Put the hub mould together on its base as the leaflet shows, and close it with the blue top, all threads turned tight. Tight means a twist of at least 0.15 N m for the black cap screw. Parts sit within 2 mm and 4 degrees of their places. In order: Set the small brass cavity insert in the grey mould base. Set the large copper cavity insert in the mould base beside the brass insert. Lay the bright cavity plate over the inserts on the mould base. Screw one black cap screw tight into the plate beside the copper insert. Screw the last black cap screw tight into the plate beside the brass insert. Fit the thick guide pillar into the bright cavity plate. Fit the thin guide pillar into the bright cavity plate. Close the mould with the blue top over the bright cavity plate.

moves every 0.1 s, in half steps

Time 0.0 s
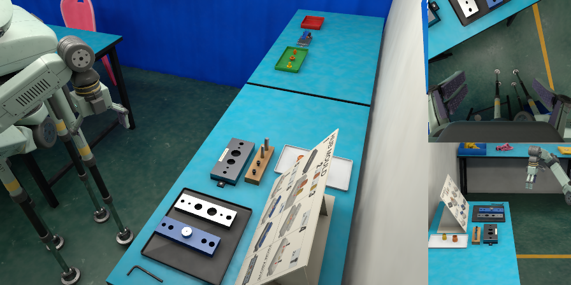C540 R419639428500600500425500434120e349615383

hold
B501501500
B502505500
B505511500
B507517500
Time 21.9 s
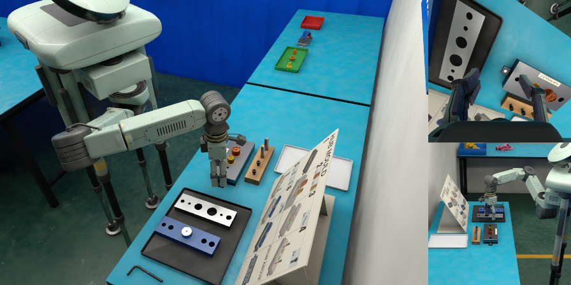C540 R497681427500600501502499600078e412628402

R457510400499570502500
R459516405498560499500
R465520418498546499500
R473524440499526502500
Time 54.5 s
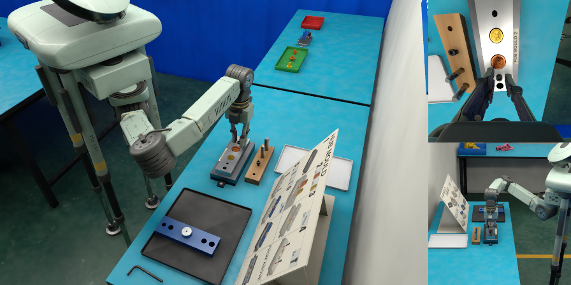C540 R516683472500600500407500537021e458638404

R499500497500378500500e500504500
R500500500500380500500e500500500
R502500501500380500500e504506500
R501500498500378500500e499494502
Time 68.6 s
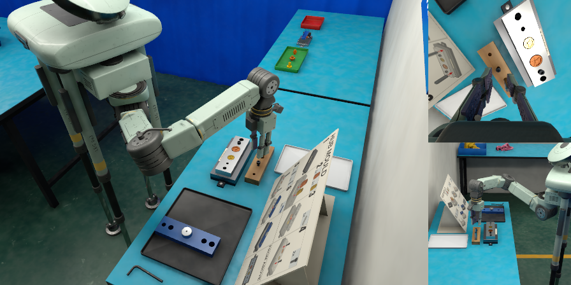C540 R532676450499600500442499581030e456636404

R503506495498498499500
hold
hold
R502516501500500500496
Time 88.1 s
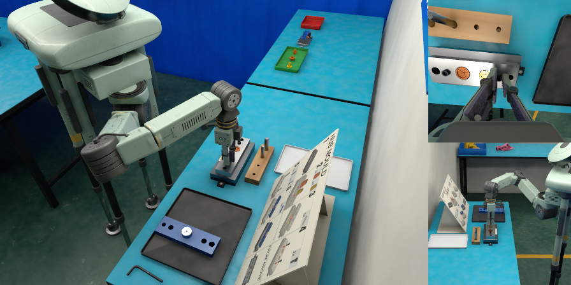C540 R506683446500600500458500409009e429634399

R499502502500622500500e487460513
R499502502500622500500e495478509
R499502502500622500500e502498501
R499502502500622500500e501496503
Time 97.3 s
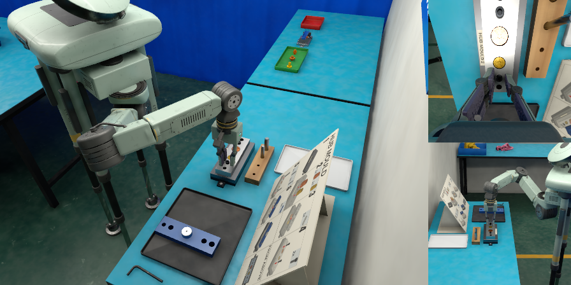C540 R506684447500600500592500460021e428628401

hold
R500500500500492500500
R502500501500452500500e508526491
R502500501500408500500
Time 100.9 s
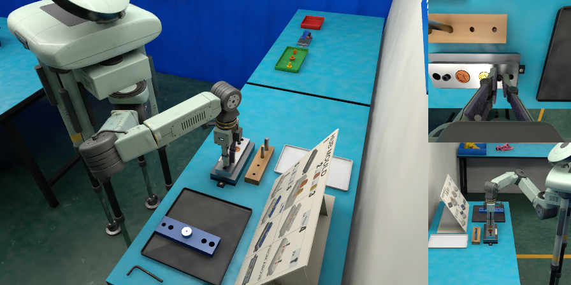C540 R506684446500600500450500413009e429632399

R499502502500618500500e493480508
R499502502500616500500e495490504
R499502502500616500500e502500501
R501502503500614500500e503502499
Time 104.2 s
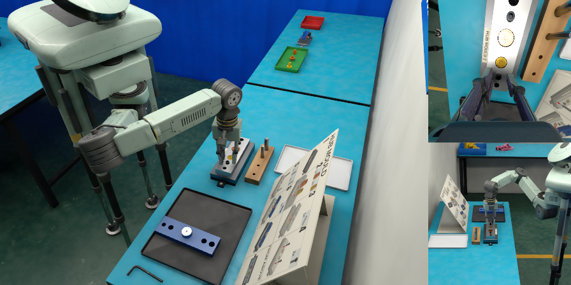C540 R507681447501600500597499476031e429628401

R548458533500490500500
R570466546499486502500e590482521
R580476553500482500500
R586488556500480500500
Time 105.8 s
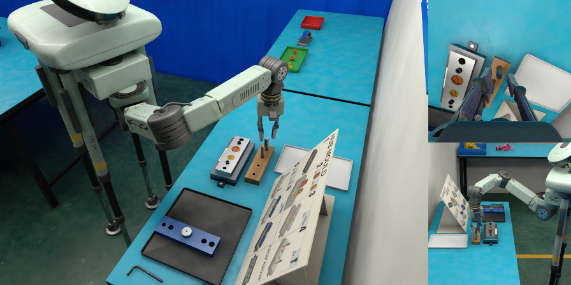C540 R541678470500600500600500499029e469626415

R500528500
R500522500
R500516500
hold
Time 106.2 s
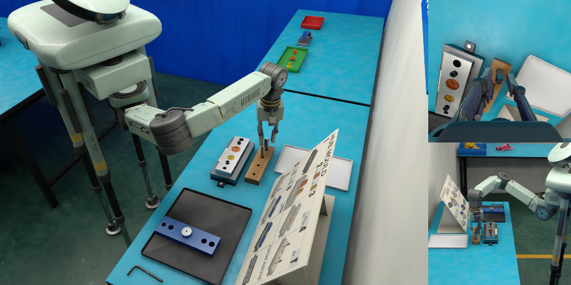C540 R541682470500600500600500499029e470628414

hold
hold
R500500500500500500471
hold
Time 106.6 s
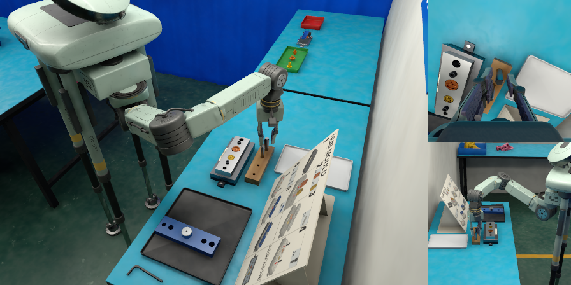C540 R541683470500600500600500499026e470628414

hold
hold
hold
hold
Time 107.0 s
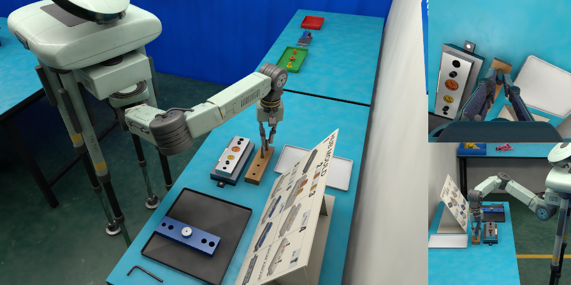C540 R541683470500600500600500499014e470628414

hold
hold
R500484500
R500466500
R495452501
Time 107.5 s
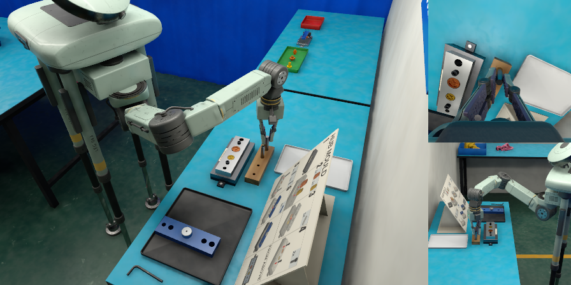C540 R541679470500600500600500499014e470627415

R483446506500496500500
R457448514498480499500
R431456522500466500500
R420474525500462500500
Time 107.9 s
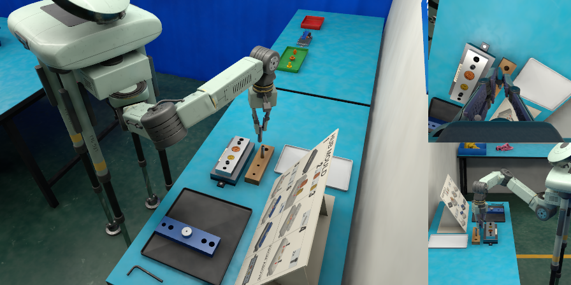C540 R533669473501600500599499512014e465622414

R420492525501464503500
R439506520501478503500e480512483
R461514511
R481512505500498500500
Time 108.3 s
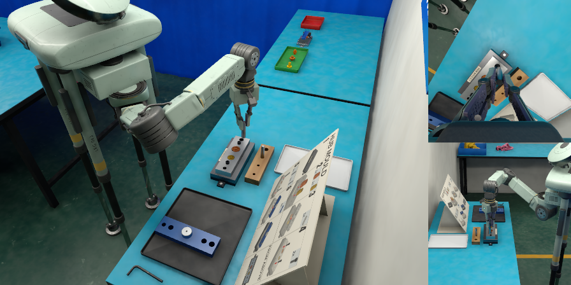C540 R520669477500600500596500528014e459623411

hold
hold
hold
R500504500
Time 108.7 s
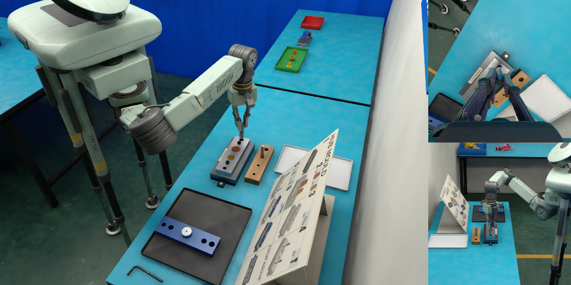C540 R519670477500600500596500529014e459623411

R500506500
R500508500
R500508500
R500508500
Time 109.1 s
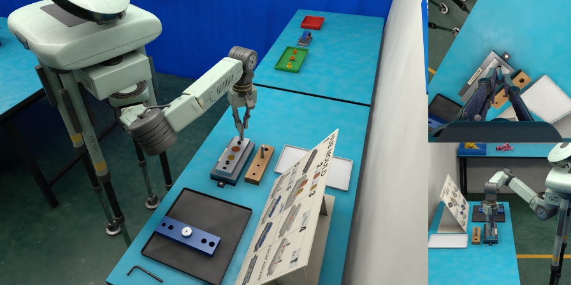C540 R519671477500600500596500529014e459624410

R502508501
R502506501
hold
R500500500
hold
R500502500
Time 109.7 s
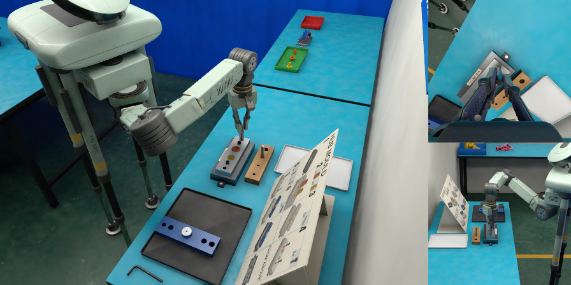C540 R519673477500600500596500529014e459624410

R500512500
R500524500
R500530500
R500530500
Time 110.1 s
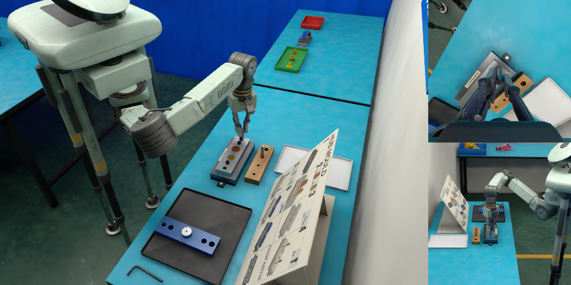C540 R519677477500600500596500529014e459626410

R500524500
R500516500
R500508500
hold
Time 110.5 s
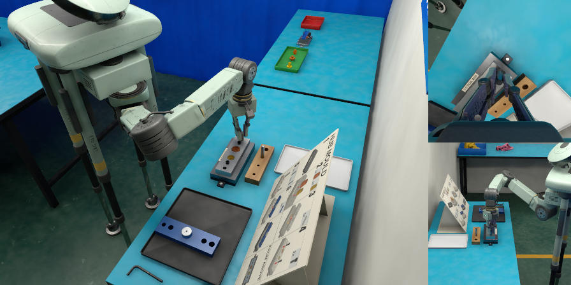C540 R519681477501600500596500529014e460627409

hold
R500502500502500501515
hold
hold
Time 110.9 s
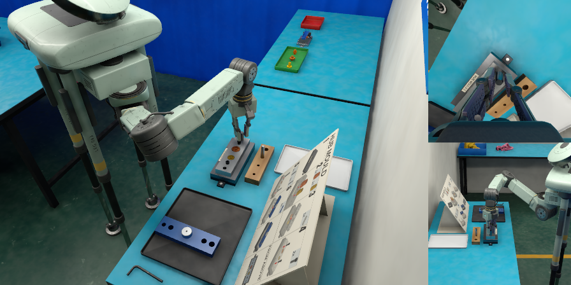C540 R519681477500600501596500529024e460628409

hold
hold
hold
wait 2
R500486500
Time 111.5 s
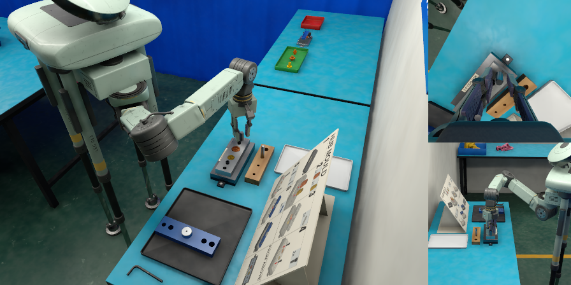C540 R519681477500600501596500529029e460628409

R501468498
R510456492e501488505
R521454480499496502500e504492505
R540464461500482500500e510504503
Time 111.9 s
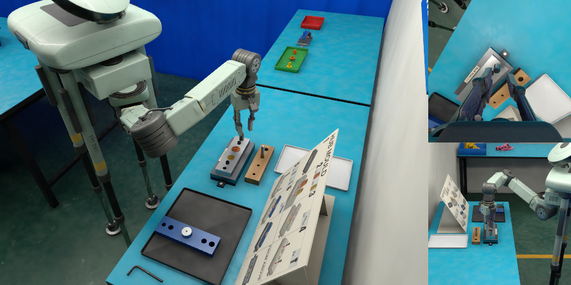C540 R522672474500600500595500531029e460626410

R557480443500472500500e514518499
R564500436500470500500e518526497
R558514441498474499500e518528497
R542524457498482499500
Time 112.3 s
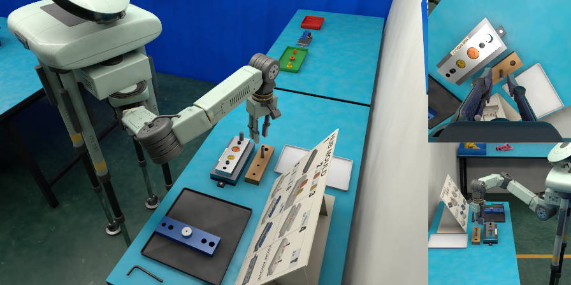C540 R534672462500600501587500549029e463630409

R523528477
R510518492
R504506498
hold
hold
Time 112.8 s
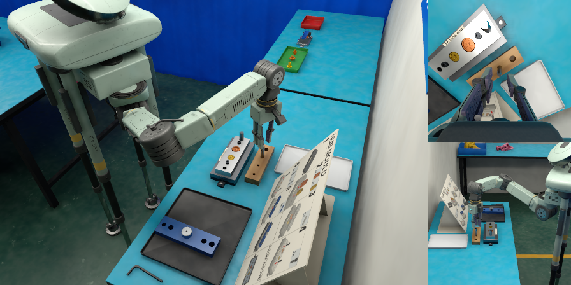C540 R536675460500600500586500551029e464633409

R499512502500500500496
R501524503
R502532501
R502530501
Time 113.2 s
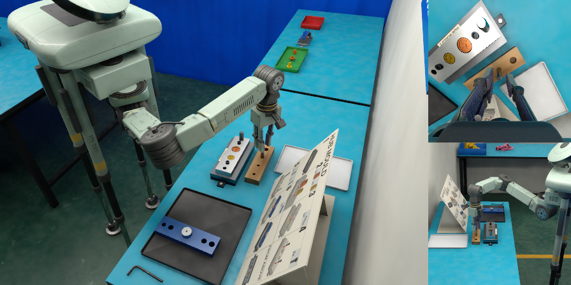C540 R537680460500600500586500551025e464634409

R500522500
R498516499
hold
R500502500
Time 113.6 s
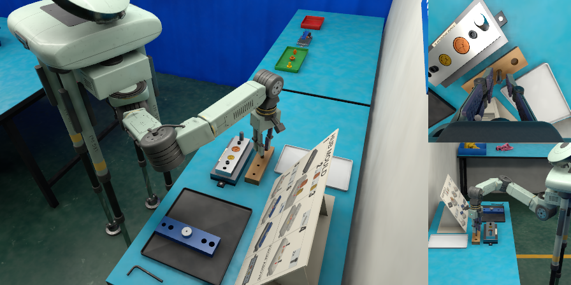C540 R536683460500600500586500551025e464636408

hold
R500500500500500500475
R500500500
hold
hold
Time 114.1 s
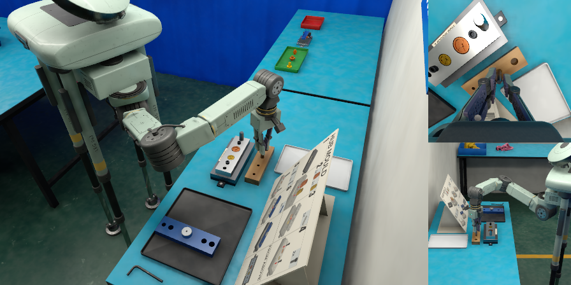C540 R536683460500600500586500551014e464636408

hold
hold
hold
hold
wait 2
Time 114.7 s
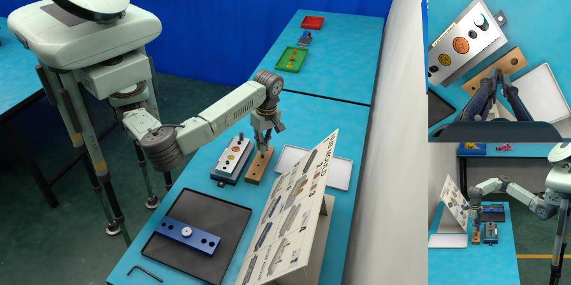C540 R537683460500600500586500551009e464636408

R500482500
R498462499
R491446495
R478438487500496500500
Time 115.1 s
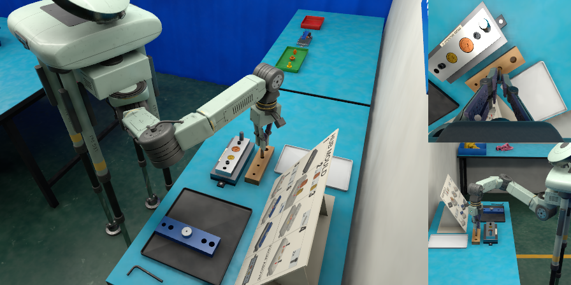C540 R536676460500600500586500551009e463633409

R451440473500486500500
R427450459500476500500e433498472
R411468450500472500500e409496469
R404484445499472502500e394492472
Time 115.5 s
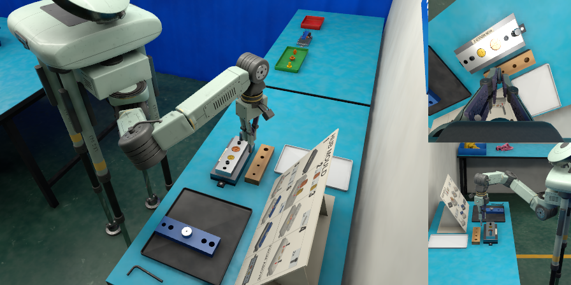C540 R522666452501600500578499563009e449630404

R407500449499476502500e395500477
R416512453501478503500e395496484
R439524466501486503500e421498492
R463526480
